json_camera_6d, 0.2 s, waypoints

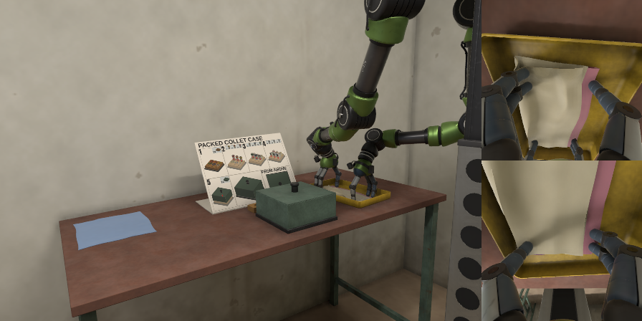R 498 145 1441, 4 98 19, 84 -13 53, 87, tips 0 -54 145, 12 50 146, -12 50 146. L 400 116 1602, 3 98 19, 86 -12 50, 89, tips 0 51 146, 12 -56 146, -12 -54 146. Base. Camera 474, -4 -98 -20
{"right": {"position": [0.498, 0.145, 1.441], "rotation": [-0.545, -0.143, 0.826, 0.838, -0.135, 0.529], "gripper": 0.087, "thumb": [0.000, -0.054, 0.145], "index": [0.012, 0.050, 0.146], "middle": [-0.012, 0.050, 0.146]}, "left": {"position": [0.400, 0.116, 1.602], "rotation": [-0.514, -0.150, 0.844, 0.857, -0.120, 0.501], "gripper": 0.089, "thumb": [0.000, 0.051, 0.146], "index": [0.012, -0.056, 0.146], "middle": [-0.012, -0.054, 0.146]}, "base": [0.000, 0.000, 0.000]}

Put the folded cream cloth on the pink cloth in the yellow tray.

{"right": {"position": [0.495, 0.147, 1.440], "rotation": [-0.544, -0.144, 0.826, 0.838, -0.128, 0.530], "gripper": 0.089, "thumb": [0.000, -0.054, 0.145], "index": [0.012, 0.053, 0.146], "middle": [-0.012, 0.053, 0.146]}, "left": {"position": [0.396, 0.116, 1.600], "rotation": [-0.514, -0.150, 0.844, 0.857, -0.121, 0.501], "gripper": 0.094, "thumb": [0.000, 0.054, 0.145], "index": [0.012, -0.056, 0.147], "middle": [-0.012, -0.056, 0.147]}, "base": [0.000, 0.000, 0.000]}
